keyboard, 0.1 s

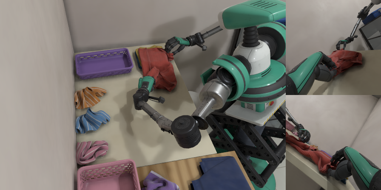R 164 972 1378, -73 57 -36, -51 -82 -25, 23, tips 16 28 125, 21 65 126, 4 66 125, -13 64 122, -28 68 109. L 53 982 1088, 23 76 61, -11 65 -75, 0, tips 14 -44 122, 21 -56 126, 4 -54 125, -13 -49 122, -28 -51 109. Base. Camera 1772, 0 69 72, 100 0 0

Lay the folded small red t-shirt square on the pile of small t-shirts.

R> d1 f1 w1 x9 index 0 -2 0 ring 0 -2 0 little 0 -2 0
